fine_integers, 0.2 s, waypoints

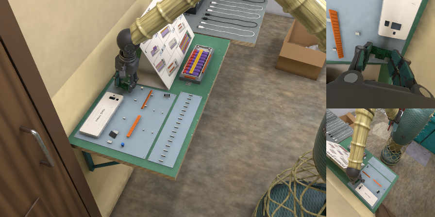R 920 -258 47, 18 -7 -98, 91 -36 20, 53. Camera 650 665 926, 8 -67 -74, -100 -9 -3
91962,-25810,4747,24596,16747,1702,5263

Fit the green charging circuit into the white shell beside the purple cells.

91415,-21992,5309,24654,16622,1678,4302
